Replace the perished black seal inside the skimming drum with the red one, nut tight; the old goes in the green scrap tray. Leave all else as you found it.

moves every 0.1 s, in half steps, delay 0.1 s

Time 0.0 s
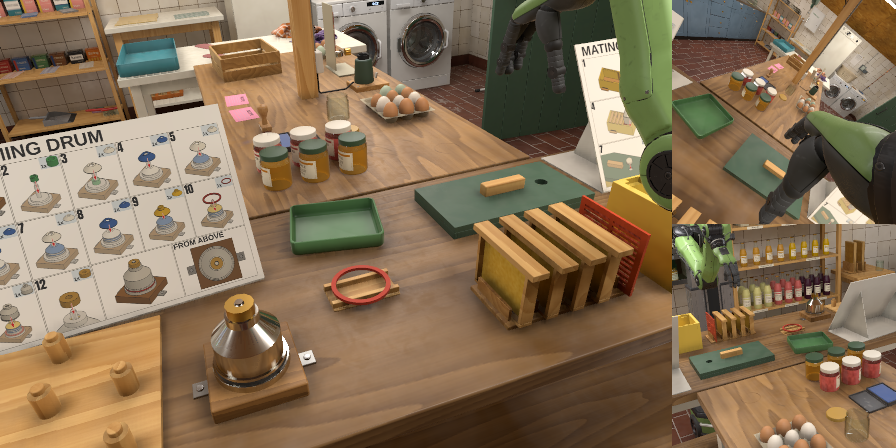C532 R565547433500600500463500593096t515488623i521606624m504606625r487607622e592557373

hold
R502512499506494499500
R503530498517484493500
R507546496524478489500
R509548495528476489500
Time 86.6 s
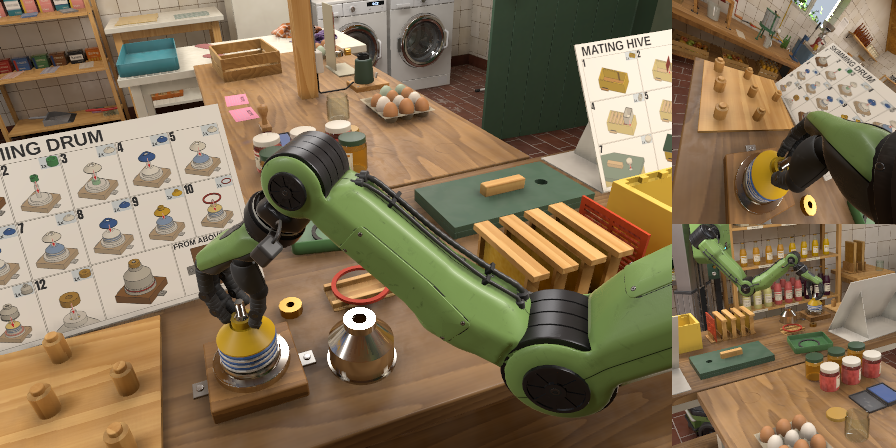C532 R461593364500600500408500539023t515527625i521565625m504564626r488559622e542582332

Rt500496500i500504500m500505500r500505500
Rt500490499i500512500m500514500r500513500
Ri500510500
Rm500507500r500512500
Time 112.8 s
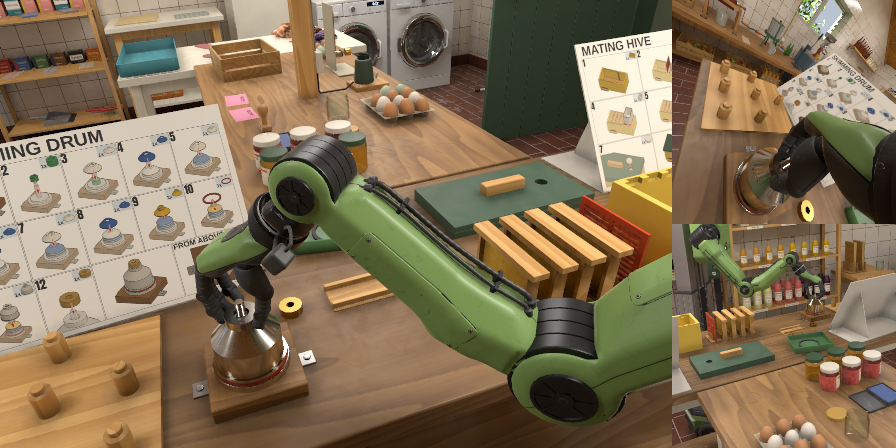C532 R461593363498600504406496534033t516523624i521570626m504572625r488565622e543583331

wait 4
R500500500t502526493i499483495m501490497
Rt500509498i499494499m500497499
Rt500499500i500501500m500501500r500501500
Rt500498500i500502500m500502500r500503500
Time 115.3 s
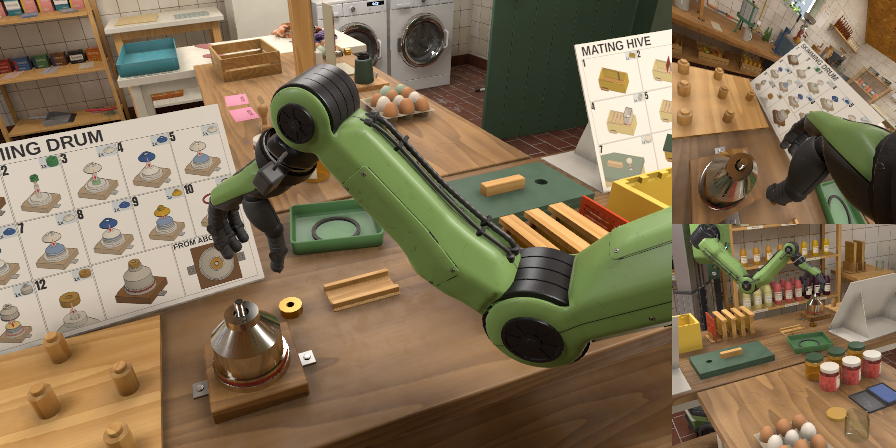C532 R466580380500600502417499556057t515511624i521583626m504583626r488584622e542575345

R523558570497528499500
R519572549498520501500
R512574530500510500500
R506568515500504500500
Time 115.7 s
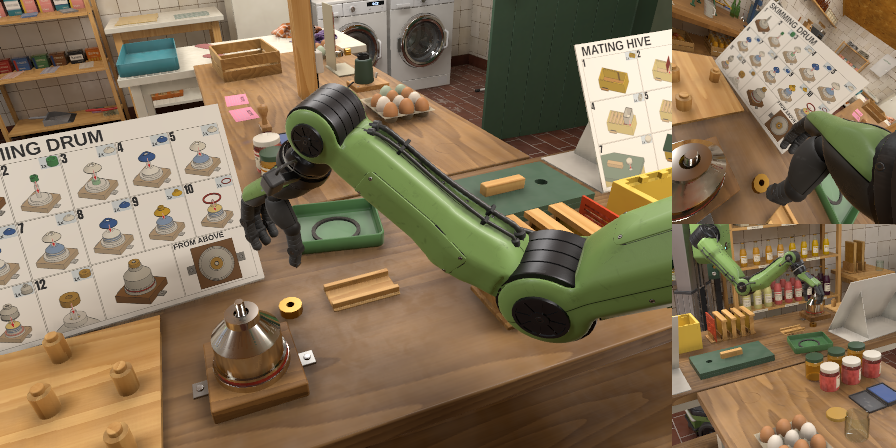C532 R470592392500600500428500569057t515511624i521583626m504583626r488584622e548578349

R502556508
R501544502
R503534501
R500516500
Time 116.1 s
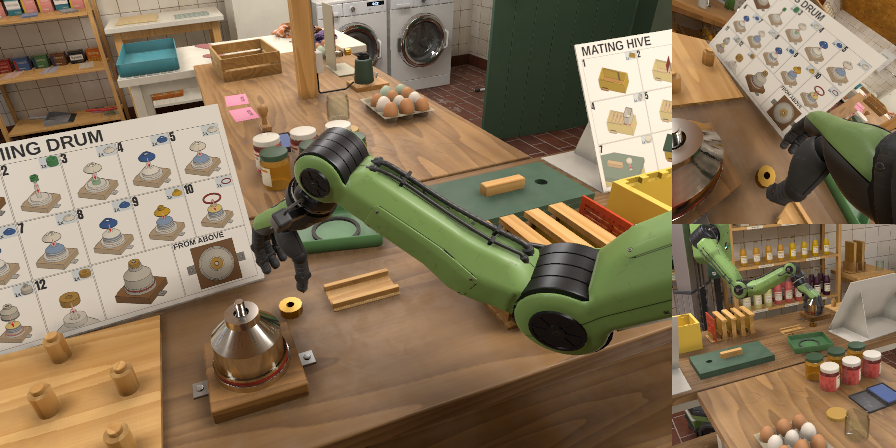C532 R471603394500600499428501570057t515511624i521583626m504583626r488584622e551581348

R500506500
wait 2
Ri500501500m500499500
Rt499495501i498507501m500488496r500493498
Rt499487501i496515500m501470480r500473488
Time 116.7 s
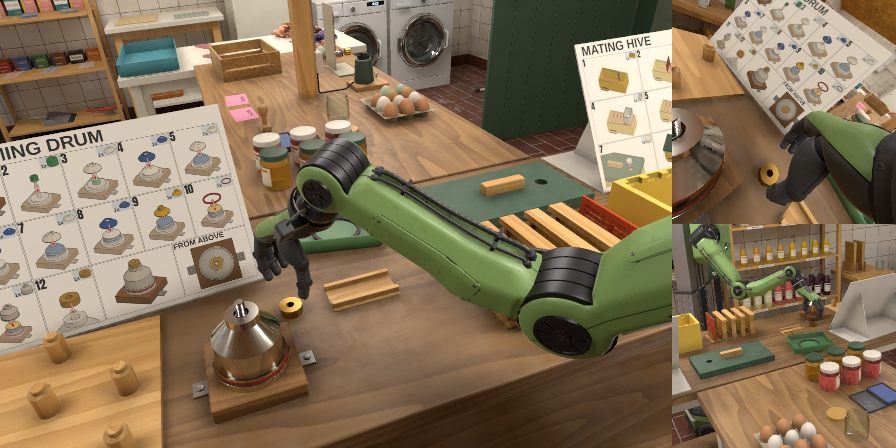C532 R471605394500600500428500570057t515510624i521583626m504582625r488583622e551581348

Rt500481499i495519498m502465462r501462469
Rt501484498i496514497m502476460r502467456
Rm501491475r502485461
Rt500496499i499502499r501497478
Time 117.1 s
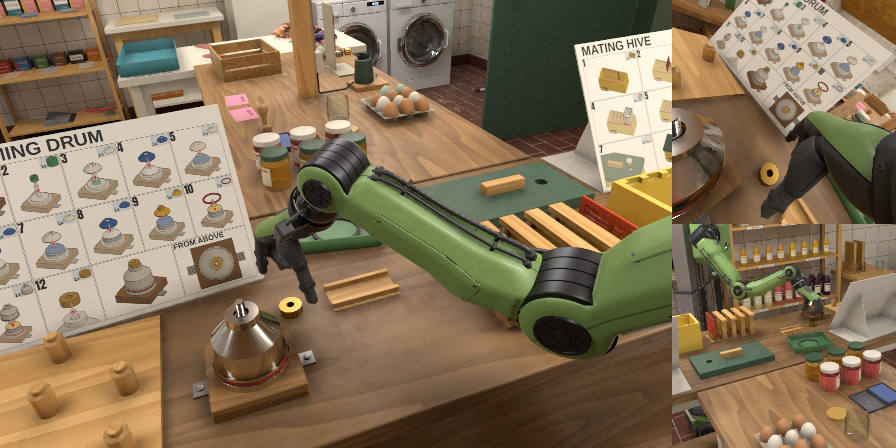C532 R471605394500600500428500570069t515489623i516603625m506543580r490540575e551581348

Rm500500495
Rm500501496r500500497
R500510500t500508502i500492501
R501530502502498499500t500512502i500488501m500500499r500500499
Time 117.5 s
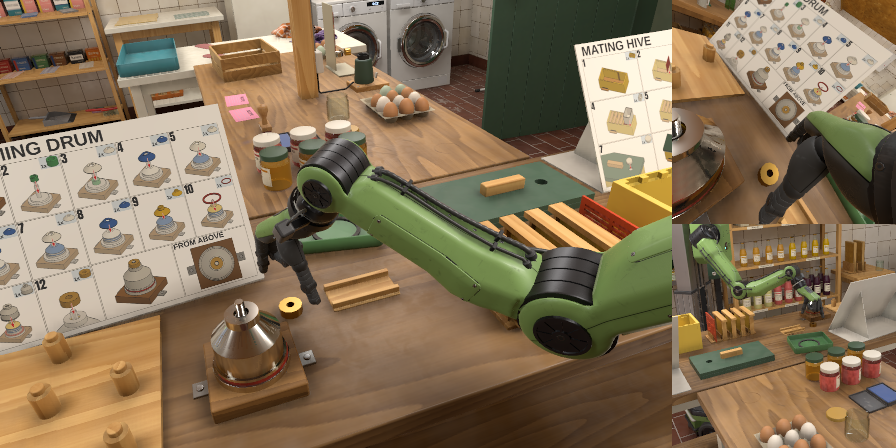C532 R471605394500600500428500570070t515488623i515602625m506544575r490540567e551581348

R501544502t500514501
R498546501501498502500t500510499i500495498
R498538501t500509499i500493499
R500530500t500511500i500490500
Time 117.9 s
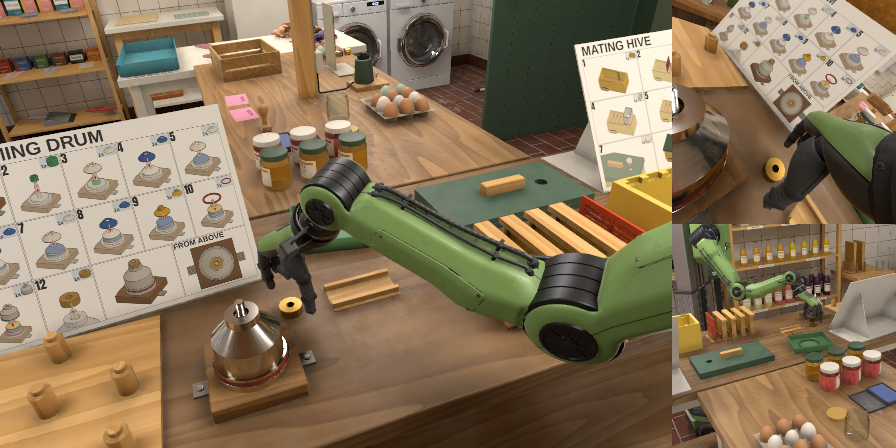C532 R471613394500600500427500569047t515504624i515589625m506544575r490540566e553583347

R502518499t500506500i500495500m500500499
Rt501517499i501485499m500500497r500500498
Rt500503500i500497500m501500500r500501500
Rt500505499i500493499m500500501r500501500
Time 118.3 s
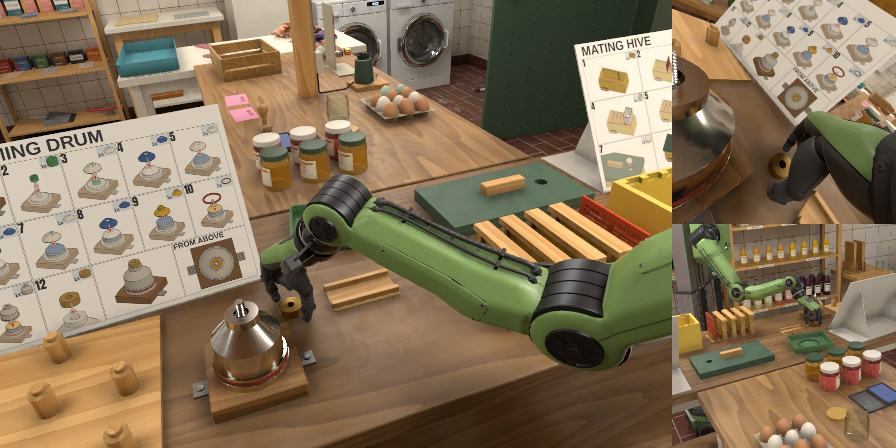C532 R471616394500600500427500569026t516519624i516575625m506544573r490540565e554584346

Rt499495500i499505500r500500501
Rt499503500i499496500
Rt500503501
Rt500505500
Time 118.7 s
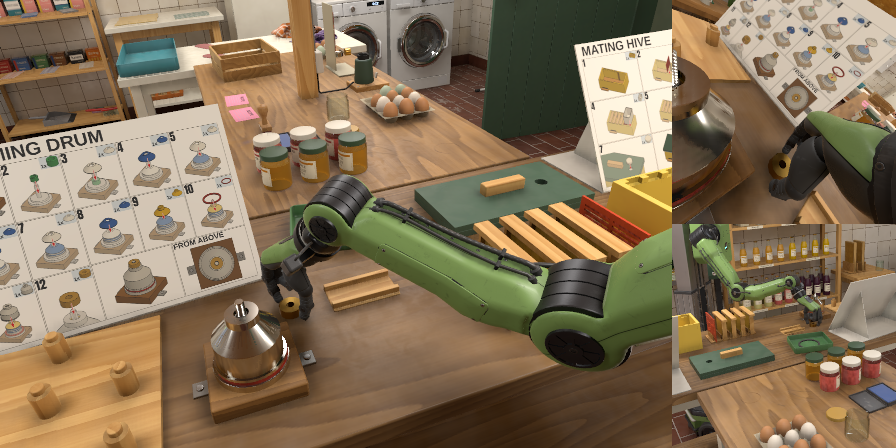C532 R471616394499600500427500569024t515519624i515573625m506544574r490540566e554584346

Rt500504500i500495500
Rt500504500i500495500
Rt500504500i500499500
Rt500502500i500497500
Rt500507498i501491498m500500498r500500498
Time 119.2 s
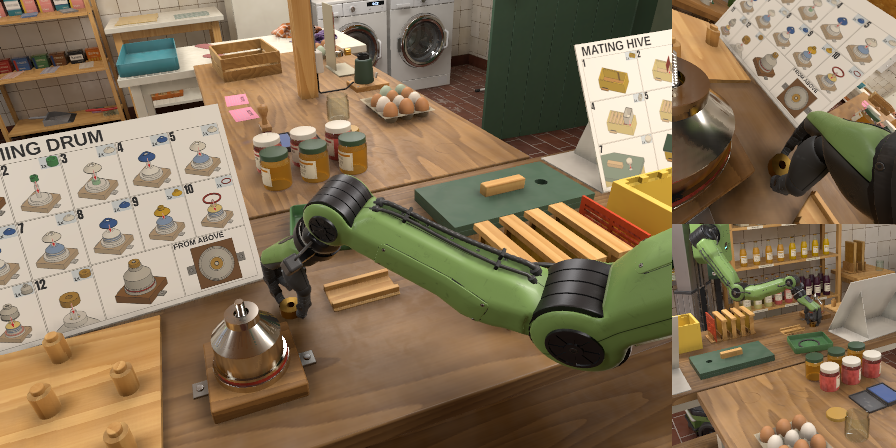C532 R471616394499600500427500569019t515523625i515571626m506543574r490540566e554584346

Rt501512497i502486496m500500497r500500497
Rt501513497i502485496m500500497r500500497
Rt501514497m500500497r500500497
Rm500500497r500500497
Rm500500497r500500497
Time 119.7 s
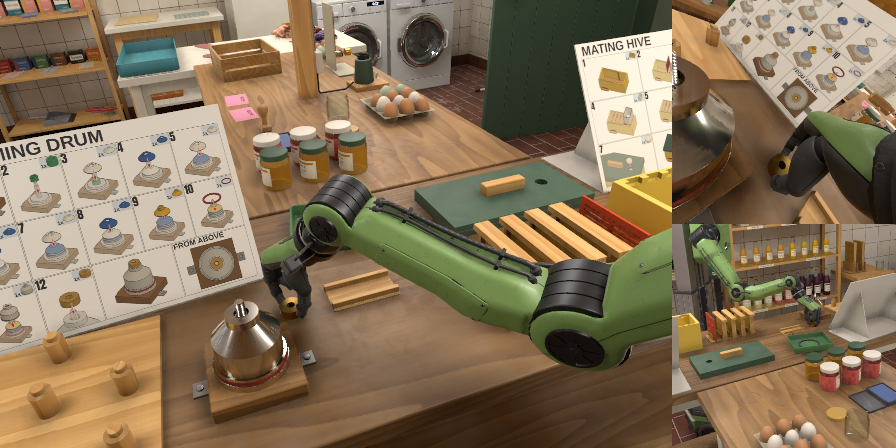C532 R471616394500600500427500569018t515524624i515568625m506544569r490540561e554584346

Rm500500497r500501497
hold
R500488500m500500497r500501497
R500470500
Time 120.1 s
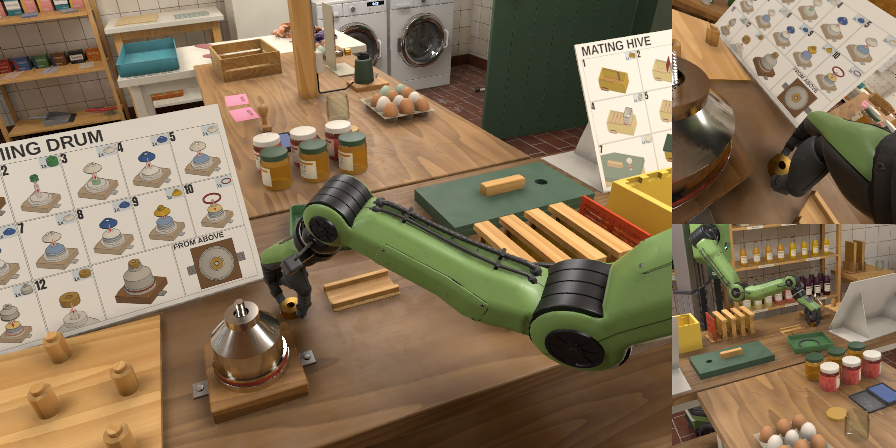C532 R471616394500600500427500569018t515523624i515568625m506544566r490542558e554584346

R498442501
R498420501499502498500m500501498r500501499
R499404498
R500394496500502500500
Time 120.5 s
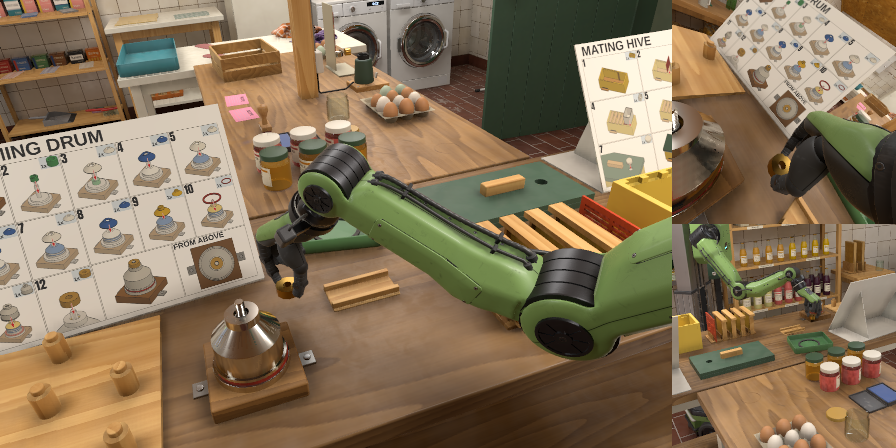C532 R471599394500600500428500569018t515524624i515568625m506545563r490543556e550580349

R495396482500496500500
R487404461500488500500
R479424434499478498500
R472452415499472498500
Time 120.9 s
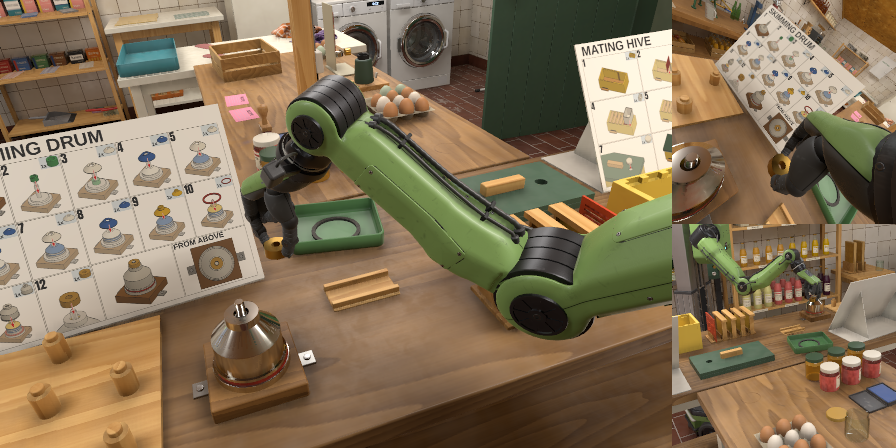C532 R468581385500600500421500562018t515524624i515568625m506545563r490543556e543575348

R469474408499468498500
R470488411500468500500
R475494422500472500500
R481506437500478500500
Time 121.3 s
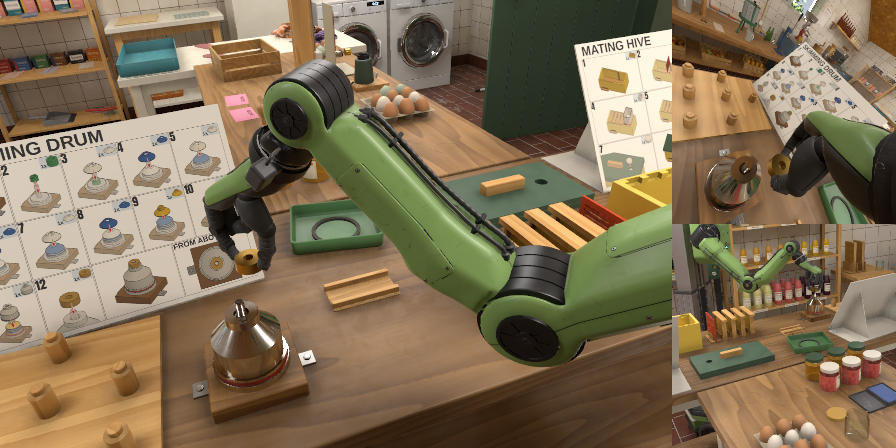C532 R463579370500600501411500546018t515524624i515568625m506545563r490543556e538575338

R484514456500484500500
R492522477
R497518490
R499510498
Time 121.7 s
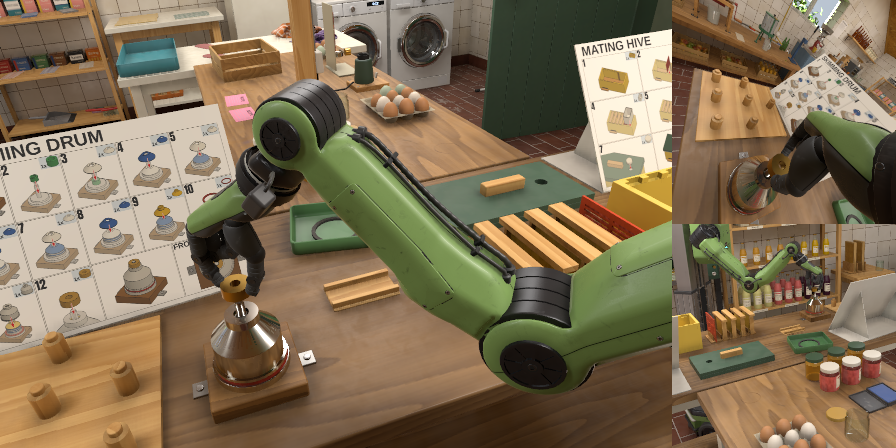C532 R461582364500600500408500539018t515524624i515568625m506545563r490543556e538577334

R499502498
R499500498500500500500
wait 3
R502502499
R502506499
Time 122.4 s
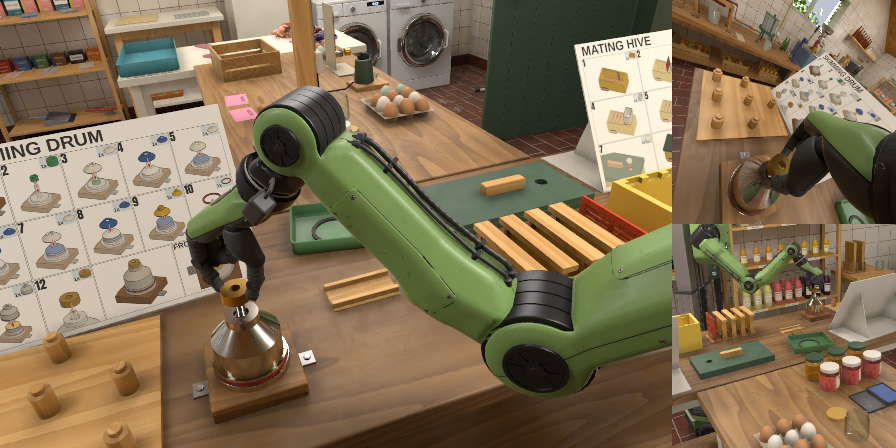C532 R461583364500600500408500539018t515524624i515568625m506545563r490543556e538577334

R500510500
R500510500
R501510502
R500510500500502500500
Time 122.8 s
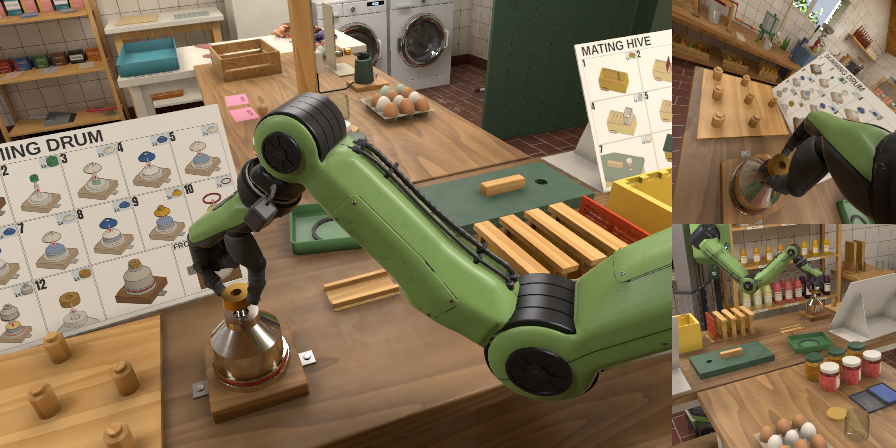C532 R461585364500600500408500539018t515524624i515568625m506545563r490543556e539578334

R500512500
R500512500
R500508500500500500500
hold
